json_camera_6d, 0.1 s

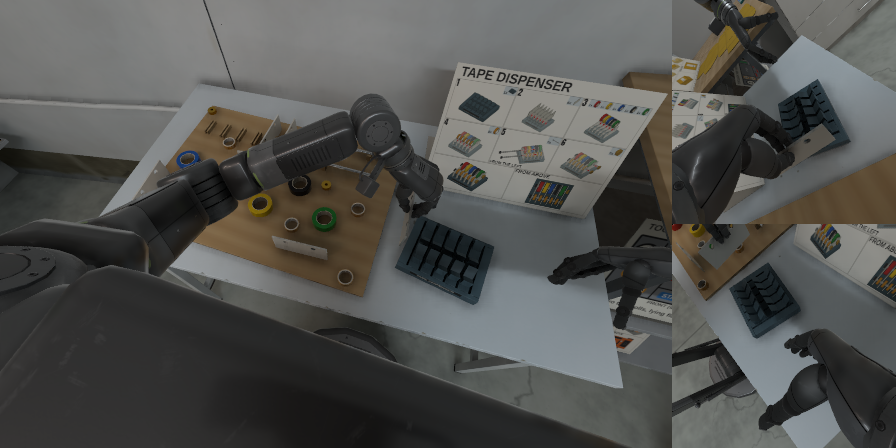R 448 132 533, -48 83 30, -29 -47 84, 96, tips 15 -12 123, 21 106 124, 4 106 125, -13 107 122, -28 104 102. L 157 -31 618, 1 44 90, -95 -27 15, 0, tips 15 -39 124, 23 -54 125, 5 -53 125, -10 -43 56, -22 -42 51. Base. Head 19 61. Camera 673, 0 -48 -88
{"right": {"position": [0.448, 0.132, 0.533], "rotation": [-0.831, -0.314, -0.459, -0.287, -0.466, 0.837], "gripper": 0.096, "thumb": [0.015, -0.012, 0.123], "index": [0.021, 0.106, 0.124], "middle": [0.004, 0.106, 0.125], "ring": [-0.013, 0.107, 0.122], "little": [-0.028, 0.104, 0.102]}, "left": {"position": [0.157, -0.031, 0.618], "rotation": [-0.310, 0.857, -0.412, -0.951, -0.273, 0.146], "gripper": 0.000, "thumb": [0.015, -0.039, 0.124], "index": [0.023, -0.054, 0.125], "middle": [0.005, -0.053, 0.125], "ring": [-0.010, -0.043, 0.056], "little": [-0.022, -0.042, 0.051]}, "base": [0.000, 0.000, 0.000], "head": [0.326, 1.062]}

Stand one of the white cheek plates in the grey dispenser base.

{"right": {"position": [0.448, 0.132, 0.534], "rotation": [-0.831, -0.314, -0.459, -0.286, -0.467, 0.837], "gripper": 0.096, "thumb": [0.015, -0.012, 0.123], "index": [0.021, 0.106, 0.124], "middle": [0.004, 0.106, 0.125], "ring": [-0.013, 0.107, 0.122], "little": [-0.028, 0.104, 0.102]}, "left": {"position": [0.191, -0.010, 0.623], "rotation": [-0.446, 0.808, -0.384, -0.894, -0.390, 0.218], "gripper": 0.000, "thumb": [0.017, -0.053, 0.119], "index": [0.022, -0.046, 0.123], "middle": [0.005, -0.046, 0.121], "ring": [-0.010, -0.043, 0.056], "little": [-0.021, -0.042, 0.051]}, "base": [0.000, 0.000, 0.000], "head": [0.326, 1.061]}
